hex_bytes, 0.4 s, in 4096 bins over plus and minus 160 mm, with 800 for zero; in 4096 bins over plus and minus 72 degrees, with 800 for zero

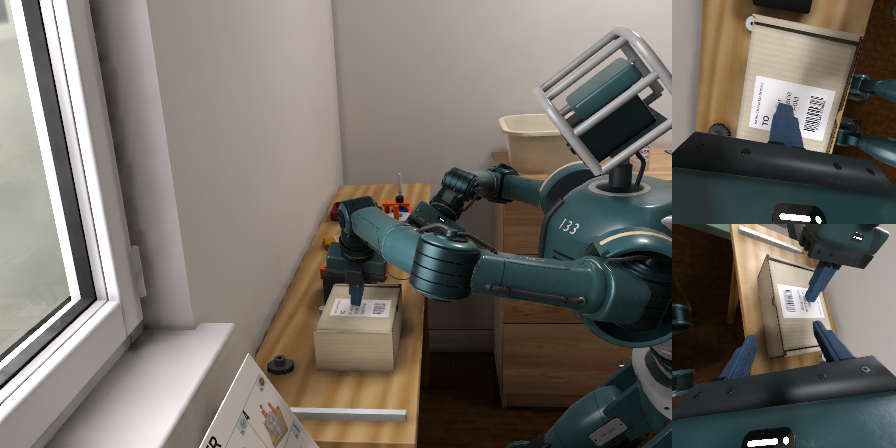R 120 545 1339, -56 62 -55, -79 -60 13, 78. L 0 578 1262, -7 93 36, 98 14 -17, 0. Base. Camera 1484, -2 32 95, 100 7 0

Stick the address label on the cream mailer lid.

63F87E52E8D880F8CC46A7E581E855800800800FFF800800800
